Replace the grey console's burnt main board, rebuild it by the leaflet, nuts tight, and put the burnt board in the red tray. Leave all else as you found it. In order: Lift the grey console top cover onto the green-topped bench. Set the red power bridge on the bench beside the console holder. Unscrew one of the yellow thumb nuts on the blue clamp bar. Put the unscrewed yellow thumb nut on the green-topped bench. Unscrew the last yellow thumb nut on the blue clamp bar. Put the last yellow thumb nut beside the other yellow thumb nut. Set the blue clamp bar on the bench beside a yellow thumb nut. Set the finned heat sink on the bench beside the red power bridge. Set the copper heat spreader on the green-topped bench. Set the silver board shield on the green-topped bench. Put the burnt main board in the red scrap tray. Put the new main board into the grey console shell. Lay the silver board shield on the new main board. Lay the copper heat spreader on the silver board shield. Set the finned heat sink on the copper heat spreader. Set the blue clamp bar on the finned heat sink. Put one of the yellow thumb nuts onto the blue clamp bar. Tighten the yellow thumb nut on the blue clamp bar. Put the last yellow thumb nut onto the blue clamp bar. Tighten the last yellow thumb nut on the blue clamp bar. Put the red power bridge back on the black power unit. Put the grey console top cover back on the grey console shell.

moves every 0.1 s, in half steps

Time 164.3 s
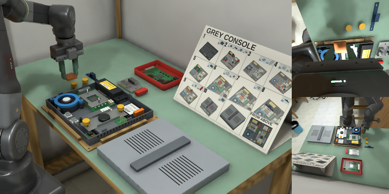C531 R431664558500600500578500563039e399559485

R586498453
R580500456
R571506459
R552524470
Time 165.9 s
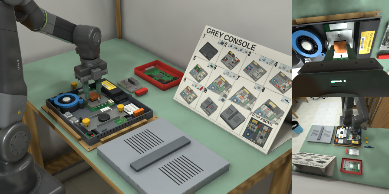C531 R451678548500600500578500563039e407561491

R500504500
R498504498
R498504498
R500504498
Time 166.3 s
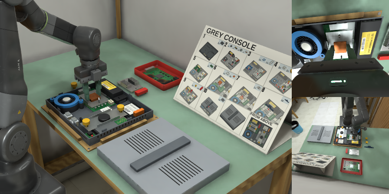C531 R451680548500600500578500563039e407561492

R500504500
hold
hold
R500498498
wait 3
R500500500500500500510
R500500500500500500508
hold
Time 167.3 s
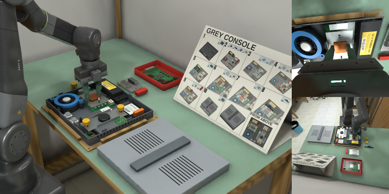C531 R451680548500600500578500563039e407561492

hold
hold
hold
R500490498
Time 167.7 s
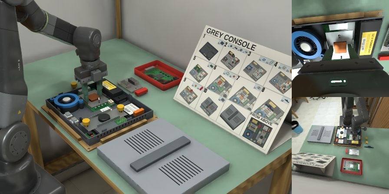C531 R451680548500600500578500563047e408561492

R500472498
R500454500
R502438502
R511438508500500500526
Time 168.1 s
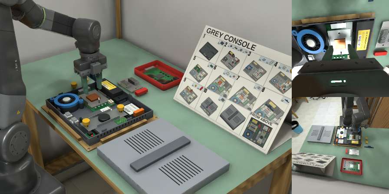C531 R451670548500600500578500563047e405560487

R530456526
R549476545
R566492561
R575498570
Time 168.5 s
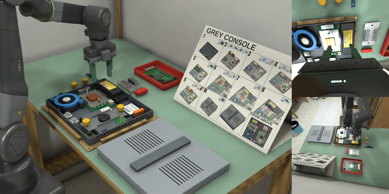C531 R461664557500600500578500563068e410562494

R578500573
R575502570
R570504564
R558510552
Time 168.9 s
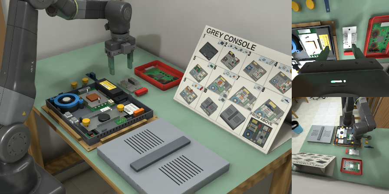C531 R478664573500600499578501563073e421570510

R538526535
R519536517
R507532507
R502520500
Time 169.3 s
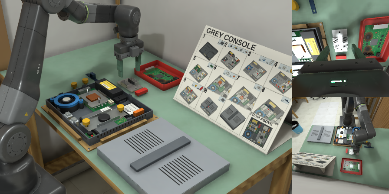C531 R484671579500600500578500563073e427574517

hold
R500500498
hold
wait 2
R500514498
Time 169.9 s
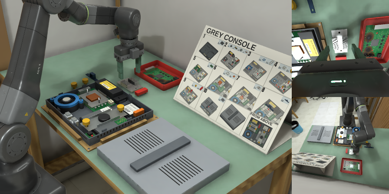C531 R484672578500600500578500563073e427575517

R500530498
R498536498
R498534498
R500526498
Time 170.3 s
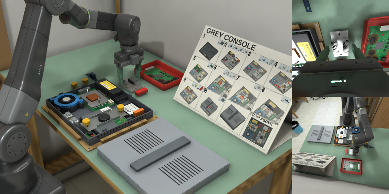C531 R484680578500600500578500563073e428577519

R500516498
hold
hold
R500498500500500500460
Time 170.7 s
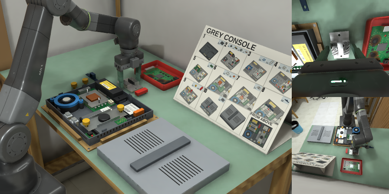C531 R484682578500600500578500563073e429577520

R500500500500500500460
R500500498500500500460
hold
hold
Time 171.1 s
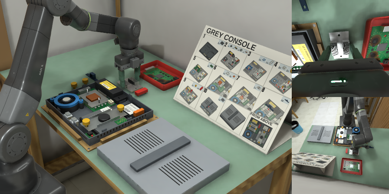C531 R484682578500600500578500563057e429577520

R498498498500500500460
R498498498500500500490
R500498498500500500490
R500498498500500500490
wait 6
R500476500
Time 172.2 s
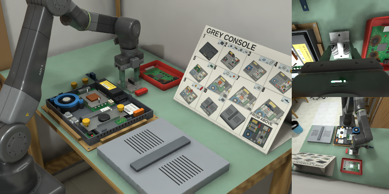C531 R484682578500600500578500563057e429577520

R500450498
R497430496
R493424493
R479440479
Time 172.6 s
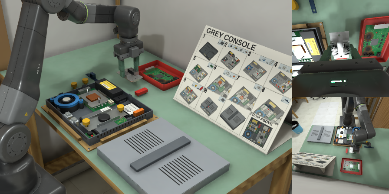C531 R483669578500600500578500563057e426573515

R460462463
R441480446
R429492434
R422498427
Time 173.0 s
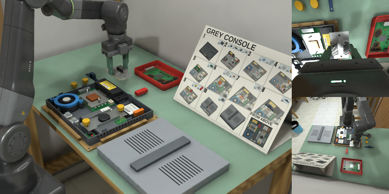C531 R472664567500600500578500563057e417566503

R422498427
R427498430
R434502437
R450516453
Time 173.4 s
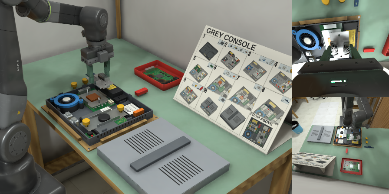C531 R455664552500600500578500563057e406560488

R467530469
R483530484
R495520495
R500510498
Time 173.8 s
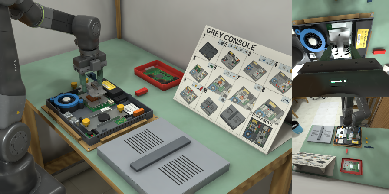C531 R451670548500600500578500563057e405559487

hold
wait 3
R500500500
hold
R498502500
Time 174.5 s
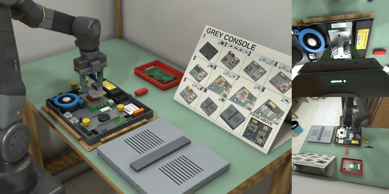C531 R451671548500600500578500563057e405560487

R498506500
R500508498
R500508498
R500508500
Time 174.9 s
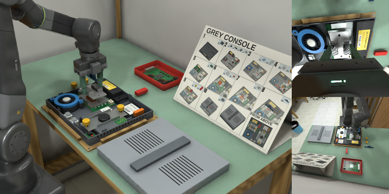C531 R451673548500600500578500563057e405560488

R500508500
R500508498
R500508498
R500508500
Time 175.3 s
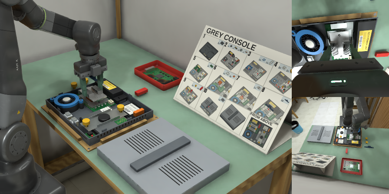C531 R451675548500600500578500563057e406560489

R500508500
R500508498
R500508498
hold
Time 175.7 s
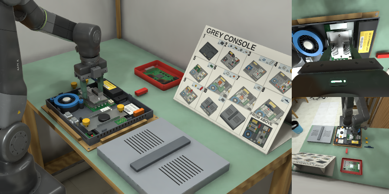C531 R451677548500600500578500563057e407560491

R500502498
hold
hold
R500498500
hold
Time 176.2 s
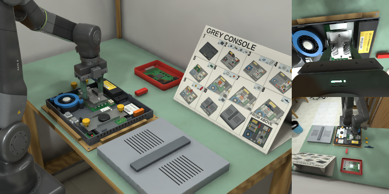C531 R451677548500600500578500563057e407561491

hold
hold
R500500498500500500510
hold
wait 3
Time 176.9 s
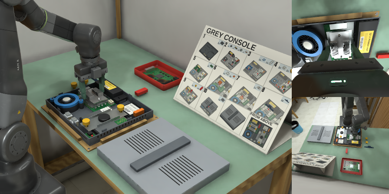C531 R451677548500600500578500563067e407561491

hold
R500492498
R498476498
R498460500
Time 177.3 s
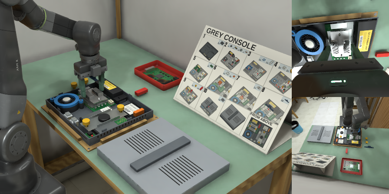C531 R451674548500600500578500563067e406560489

R500448502
R499450510500500500469
R495464531
R492480556
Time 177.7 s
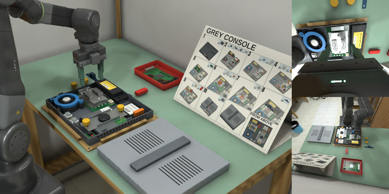C531 R450664553500600500578500563065e404559486

R489492578
R487498591
R488500595
R488500595
